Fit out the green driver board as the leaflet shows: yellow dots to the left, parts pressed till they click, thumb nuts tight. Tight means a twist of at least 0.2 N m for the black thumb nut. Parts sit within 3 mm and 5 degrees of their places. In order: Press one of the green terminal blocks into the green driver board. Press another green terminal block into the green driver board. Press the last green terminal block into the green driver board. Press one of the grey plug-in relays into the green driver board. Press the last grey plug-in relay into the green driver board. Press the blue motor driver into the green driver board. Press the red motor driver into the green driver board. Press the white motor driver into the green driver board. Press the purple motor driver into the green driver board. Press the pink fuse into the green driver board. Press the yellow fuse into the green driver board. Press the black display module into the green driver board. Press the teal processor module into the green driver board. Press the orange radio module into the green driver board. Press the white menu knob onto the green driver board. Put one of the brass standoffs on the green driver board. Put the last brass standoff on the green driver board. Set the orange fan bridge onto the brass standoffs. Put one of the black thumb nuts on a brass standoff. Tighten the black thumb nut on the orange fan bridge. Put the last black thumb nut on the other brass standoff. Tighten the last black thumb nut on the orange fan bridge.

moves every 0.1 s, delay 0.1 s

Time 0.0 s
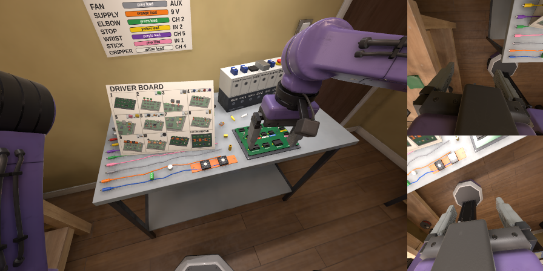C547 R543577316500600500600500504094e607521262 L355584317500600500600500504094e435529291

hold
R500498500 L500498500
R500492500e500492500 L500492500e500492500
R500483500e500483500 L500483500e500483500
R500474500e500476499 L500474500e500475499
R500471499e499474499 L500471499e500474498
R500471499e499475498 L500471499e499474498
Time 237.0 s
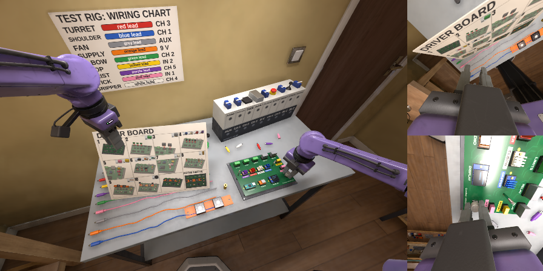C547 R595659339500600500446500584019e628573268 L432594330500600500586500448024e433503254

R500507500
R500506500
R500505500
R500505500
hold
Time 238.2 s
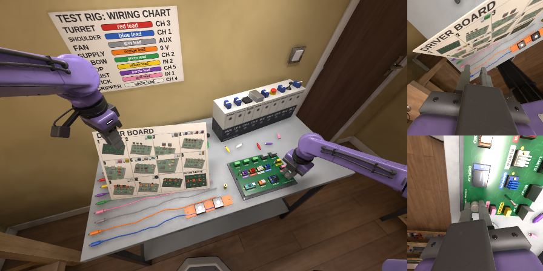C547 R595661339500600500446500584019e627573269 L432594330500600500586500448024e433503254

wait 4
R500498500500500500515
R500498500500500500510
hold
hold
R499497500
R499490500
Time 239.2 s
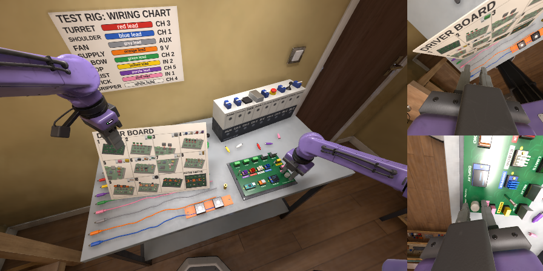C547 R595661340500600500446500584029e627573269 L432594330500600500586500448024e433503254

R493480499500499500500
R482470497500497500500
R467467494500496500504e499496503
R454472492500495500500
R445482491499495500497
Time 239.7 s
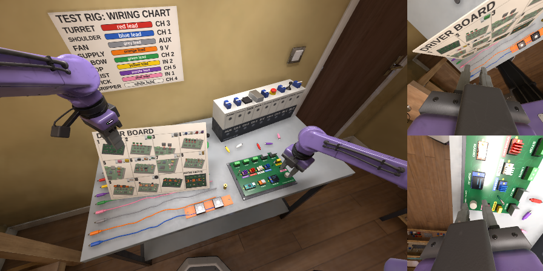C547 R589651339500600501443499582033e628571268 L432594330500600500586500448024e433503254

R440489491499495500500
R439494490499495500500
R438496490500495500500e479494532
R438499489500495500500e475496534
R438502489500495501500e471496535
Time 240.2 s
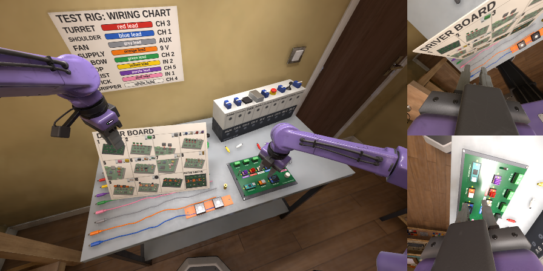C547 R562645334501600500437500577030e621568280 L432594330500600500586500448024e433503253

R439506490500495501500e468497535
R440510491500495501500e464501535
R445518491500495501500e463505532
R452527492500495501500e464512528
R466530494500496500500e473516520
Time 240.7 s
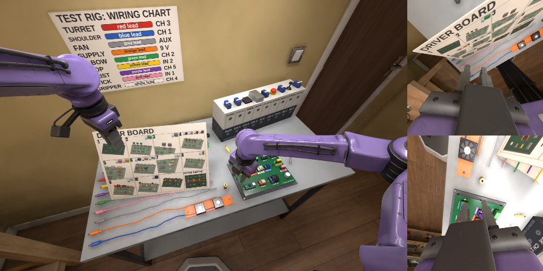C547 R534649330500600500431500572030e606567296 L432594330500600500586500448024e433503254

R481526497500497501500e482516512
R493518499
R499510500
hold
hold
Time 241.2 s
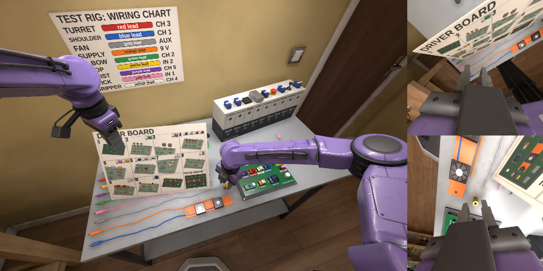C547 R524660328500600499428501569030e597573302 L432594330500600500586500448024e433503254

hold
hold
hold
hold
R500504500
R500508501501500499500
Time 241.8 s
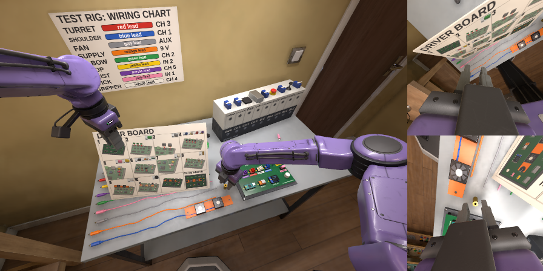C547 R524660328500600499428500569030e598573302 L432594330500600500586500448024e433503254

R500513501
R500514500
R500511500
R500507500
hold
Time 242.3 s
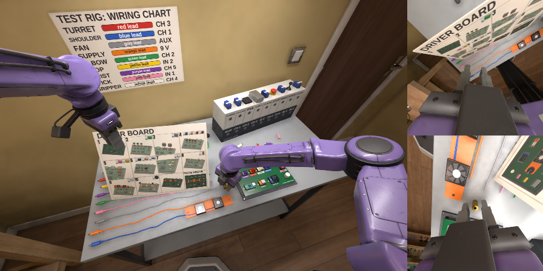C547 R524665328501600500428500569030e596575303 L432594330500600500586500448024e433503254

hold
R500500500
R500500500500500500470
hold
hold
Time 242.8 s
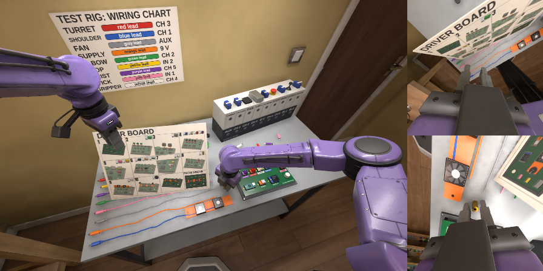C547 R524665328501600500428500569012e596576303 L432594330500600500586500448024e433503254

hold
R500496500
R500489500
R503476501500501500500e509491496
R508462503500504500500
R520457508500508500500
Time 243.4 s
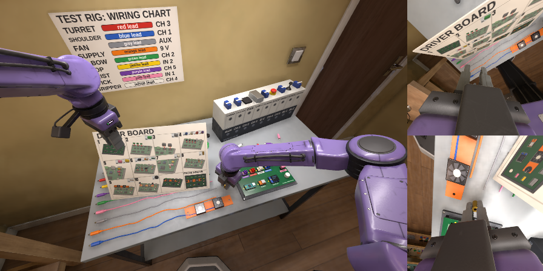C547 R524662328500600500428500569012e597574302 L432594330500600500586500448024e433503254

R535461515500512500500
R549472521499513500500
R557481525499514500500e531495474
R560488526499514500500e530501473
R560492526500514500500e524502476
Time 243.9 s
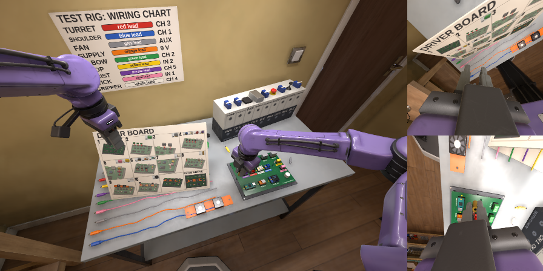C547 R541646336500600500441500581012e609566293 L432594330500600500586500448024e433503254

R561496526500514499500e520502479
R560498526500514499500e515503483
R559500525500514499500e512504486
R556504524500513499500e510505487
R547506520501511500500
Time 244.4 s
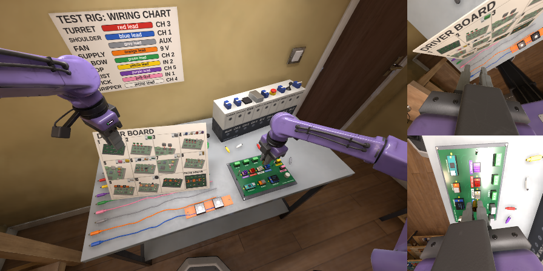C547 R569644348500600500461500592012e619568283 L432594330500600500586500448024e433503254

R532510514501508500500
R517508507
R506505503500502499500
hold
R500500500
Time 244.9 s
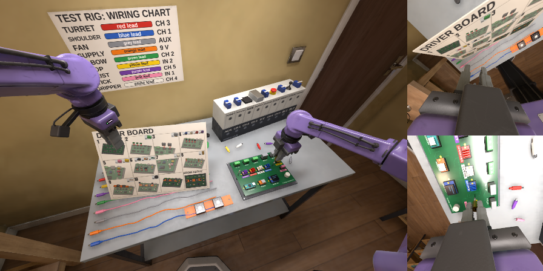C547 R583647354500600500472500596012e620569281 L432594330500600500586500448024e433503253

hold
hold
hold
hold
hold
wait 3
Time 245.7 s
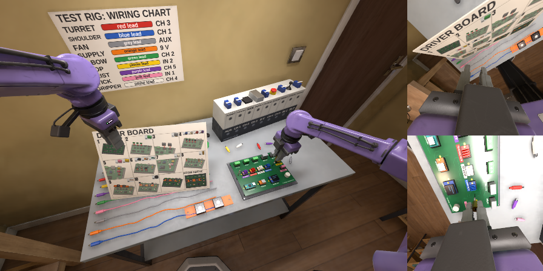C547 R583647354500600500472500596012e620569282 L432594330500600500586500448024e433503253

R499501500
R499503499
R499504499
R500504499
R500504500
R500504500
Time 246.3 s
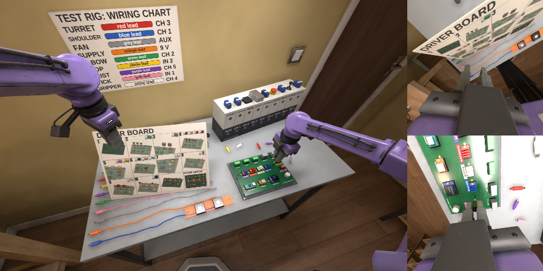C547 R583648353500600500472500596012e620569282 L432594330500600500586500448024e433503253

R500504500
R500503500
R500502500
hold
hold
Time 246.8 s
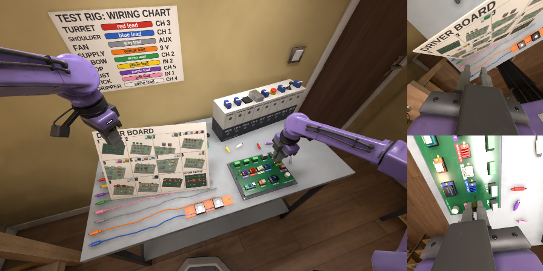C547 R583650353500600500472500596012e619570282 L432594330500600500586500448024e433503253

hold
R500503500
R500507500
R500513500
R499516500
R499517500
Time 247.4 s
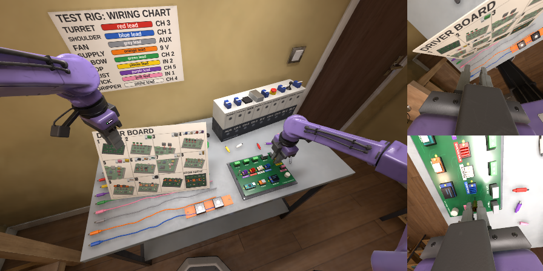C547 R583653354500600500472500596012e619570283 L432594330500600500586500448024e433503254

R500517500
R500514500
R500511500
R500506499
hold
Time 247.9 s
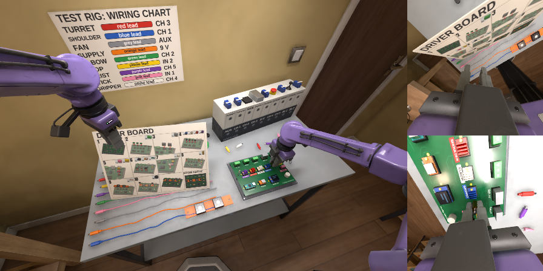C547 R583660353500600500472500596012e618572284 L432594330500600500586500448024e433503253

hold
R500501500
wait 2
R500501500500500500515
R500501500500500500511
hold
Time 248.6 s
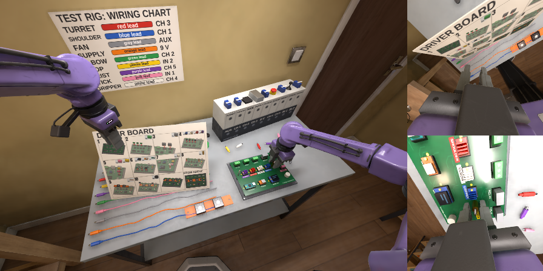C547 R583660353500600500472500596027e618572284 L432594330500600500586500448024e433503254

hold
R499496500
R500490500
R500479500
R500466500e506492492
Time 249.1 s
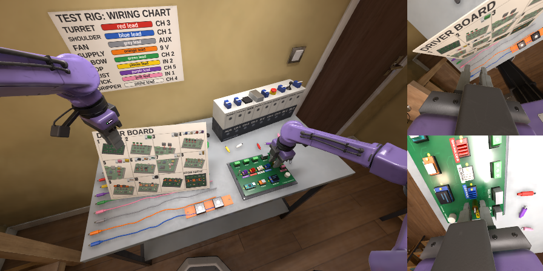C547 R583658353500600500472500596023e618572284 L432594330500600500586500448024e433503253

R500454500
R500447499
R500445500
R500447500
R500456500
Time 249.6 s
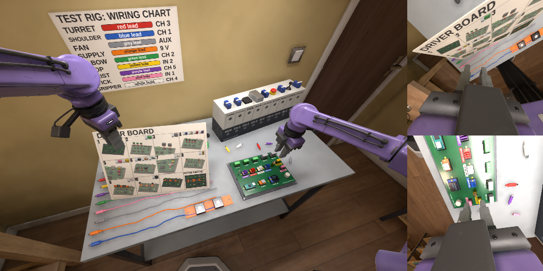C547 R583636353500600501472499596023e621566280 L432594330500600500586500448024e433503254

R500469500
R500482500e500499500
Re500501500
R500498500
hold
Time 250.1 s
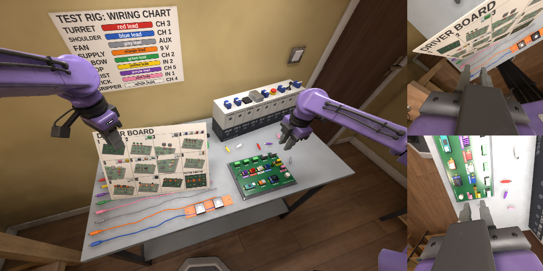C547 R583625353500600500472500596023e621563279 L432594330500600500586500448024e433503254

hold
hold
B499500497
B497500488
B494500474
L502499499 B491500461
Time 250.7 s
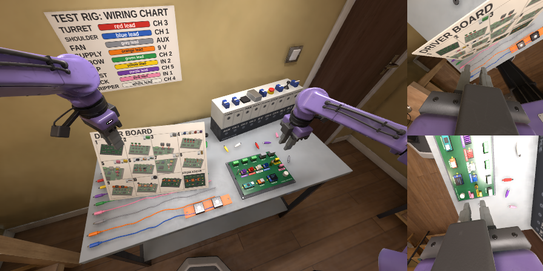C547 R583625353501600500472500596023e621562280 L432594330500600500586500448024e433503253

R503499498 B488501449
B486501439
R502500498 B484501431
L501500500 B483501427
R500500499 L500500500 B482501424
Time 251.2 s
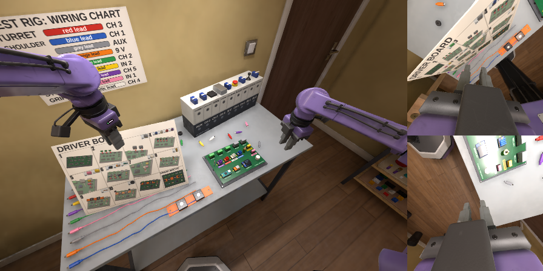C547 R583625353500600500472500596023e619563283 L432594330500600500586500448024e432503252

R500499499 B482501424
B482501426
B483501430
B485501438
B488501448
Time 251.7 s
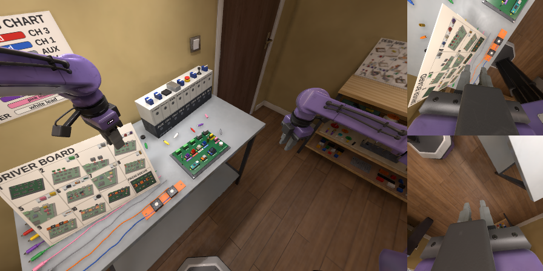C547 R583625353500600500472500596023e619563282 L432594330500600500586500448024e432503253

R498500501 B491501459
L498501501 B494500472
R498500502 L498501501 B496500486
R497500502 L497501500 B504500496
B518500500
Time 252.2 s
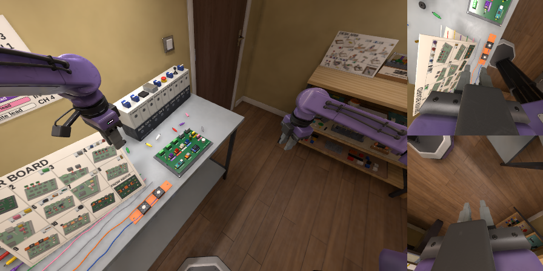C547 R583625353500600500472500596023e621563279 L432594330500600500586500448024e433503254

B534500500
B545500500
B548500500
B542500500
B528500499
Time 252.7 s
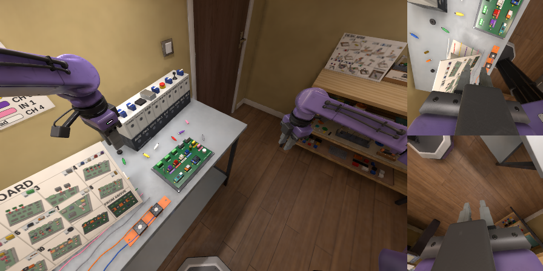C547 R583626353500600500472500596023e621562275 L432594329500600500586500448024e433503249

R500496493
hold
hold
hold
hold
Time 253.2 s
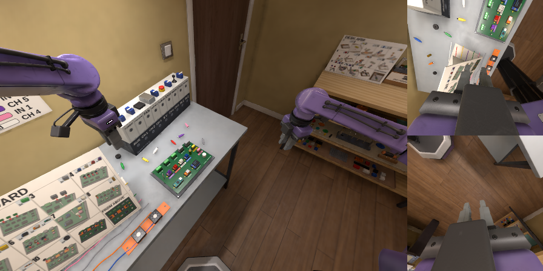C546 R583624354500600501472499596023e621563281 L432593330500600501586500448024e433503256

hold
hold
L500498497
hold
hold
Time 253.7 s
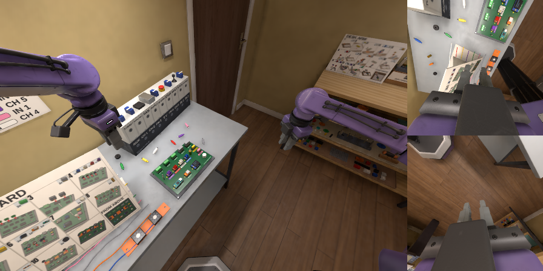C547 R583625353500600500472500596023e621562279 L432594330500600500586500448024e433503254

hold
L494504505499500500506
L488508508497500500500
L480515516493500500500
L475521525489500500500
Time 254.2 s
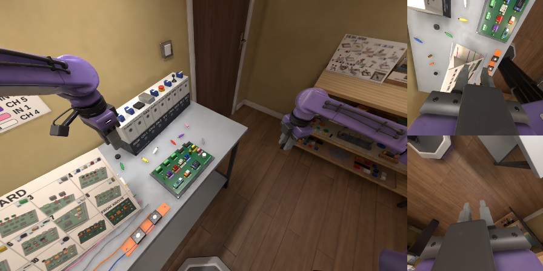C547 R583625353500600500472500596023e621562279 L429596331500600498586499448030e432504256

L469526534488500500500
L464528537490500500500
L456527529498501500500
L449524517507502500500
L444523507512503500500
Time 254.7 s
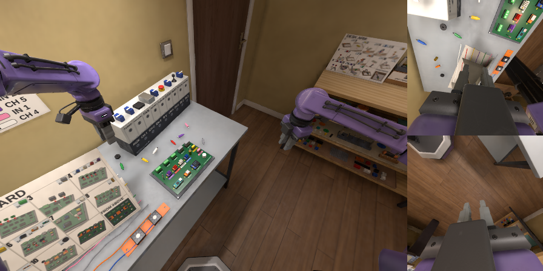C547 R583625353500600500472500596023e621562278 L413608345500599485585492448030e425516277

L442524501512503500500
L443529497509503501500
L445533495506503501500
L449537493504503500500
L451539491502503500500
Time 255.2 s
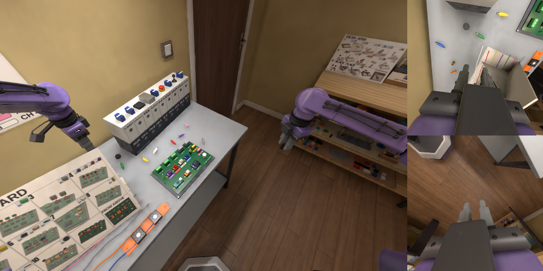C547 R583625353500600500472500596023e621562279 L387621345500600498583499444030e410522277

L453542489501503500500
L455544488501503501500
L458547489501503501500
L460549491501503501500
L464549492
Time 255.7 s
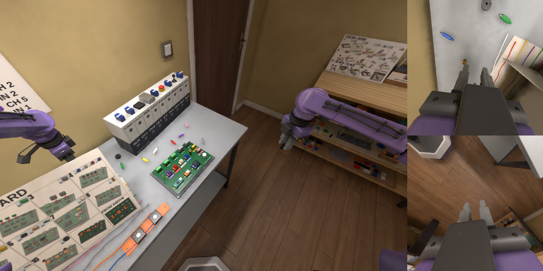C547 R583625353500600500472500596023e621562279 L366641341500600499580499440030e397535280

L470547494501502500500
L480538496
L490527498
L497514500
hold
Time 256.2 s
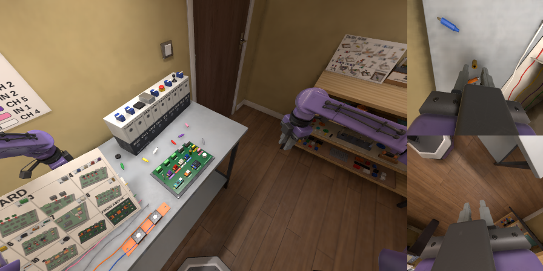C547 R583625353500600500472500596023e621562279 L356659338501600499578499438030e389551283

hold
hold
hold
hold
hold
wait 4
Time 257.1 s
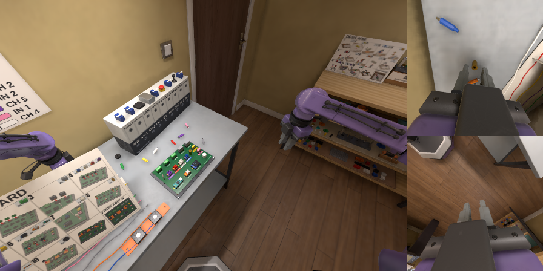C547 R583625353500600500472500596023e621562279 L355660338500600500578500438030e389552283

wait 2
L501504501
L501508502
L500512502
L500512502
L500510501
L500507500
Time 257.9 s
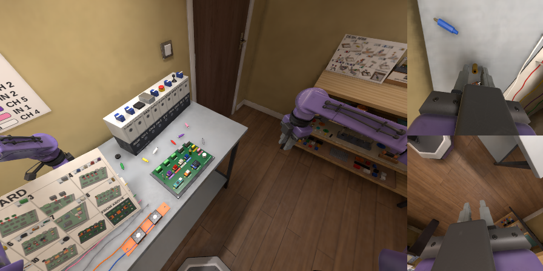C547 R583625353500600500472500596023e621562279 L356663339500600500578500438030e389555284

hold
hold
hold
L500500500500500500470
hold
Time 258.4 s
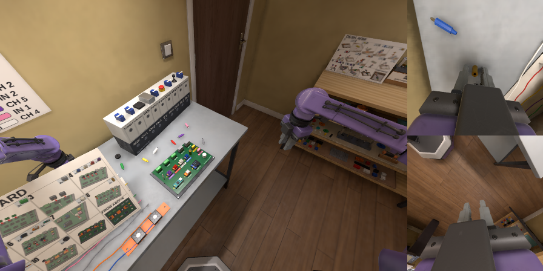C547 R583625353500600500472500596023e621562279 L356665339500600500578500438030e389556285

hold
hold
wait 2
L500493500
L501484500
L504469500
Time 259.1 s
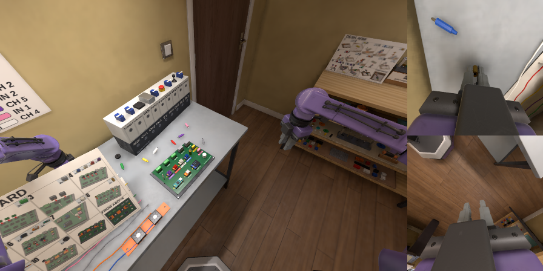C547 R583625353500600500472500596023e621562279 L356664339500600500578500438013e389556284

L510458500
L524453501
L536456503499499500500
L546460505499498500500
L550465508499498500500
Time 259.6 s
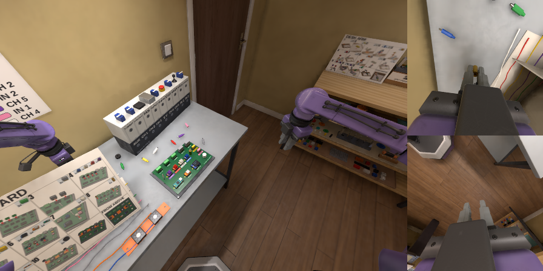C547 R583625353500600500472500596023e621562279 L365646340500600500579500438013e393541281

L553469511499498500500
L554471513499497500500
L554473517498496499500
L553474519497497499500
L555479518497498499500
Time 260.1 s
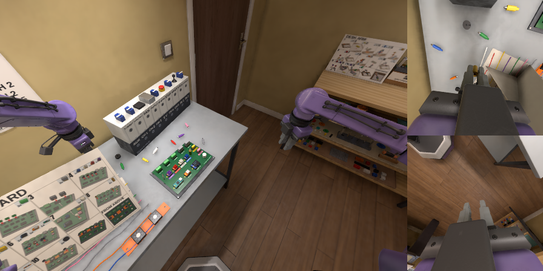C547 R583625353500600500472500596023e621562279 L389631346500600499582500442013e407527281

L557483513497499499500
L558491502499500499500
L559497491501501499500
L558504482502502499500
L557509478502502499500
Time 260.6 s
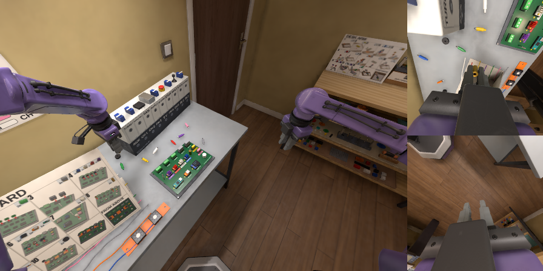C547 R583625353500600500472500596023e621562279 L416626348500600497582498443013e421522283

L555515479502503500500
L554519480
L554522482501503500500
L553525483
L548529486500502500500
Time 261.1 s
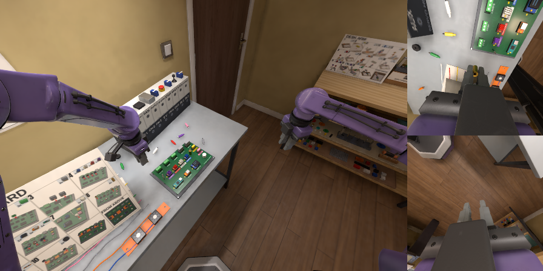C547 R583625353500600500472500596023e621562279 L442634339500600500580500439013e435518281

L540531488
L526528493500501499500
L513522497
L504513499
hold
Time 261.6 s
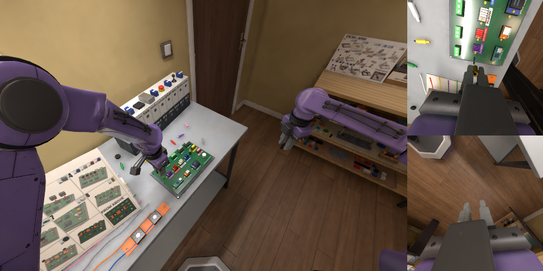C547 R583625353500600500472500596023e621562279 L456647335500600499579500438013e445523286

hold
hold
hold
hold
hold
hold
